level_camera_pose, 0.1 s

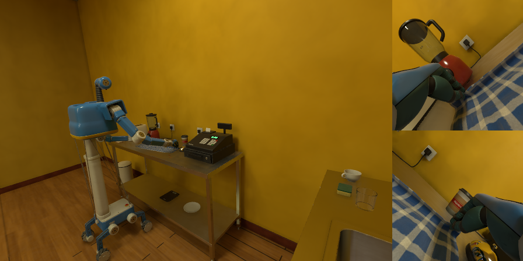R -260 634 2026, 31 81 49, 44 -58 69, 0, tips 14 38 126, 21 50 125, 6 48 126. L -699 633 2302, 32 81 49, -44 59 -68, 0, tips 13 -39 125, 21 -49 125, 6 -50 125. Base. Camera 656, -1 22 98, 100 6 0
R435658757531581549544442569000t500500500i500500500m500500500 L325658825532581549456559432000t500500500i500500500m500500500 B500500500

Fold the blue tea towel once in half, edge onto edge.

R435661756532581549543441569000t505535484i498480490m499489494 L325661826532581549456559432000t505467485i498519491m500510495
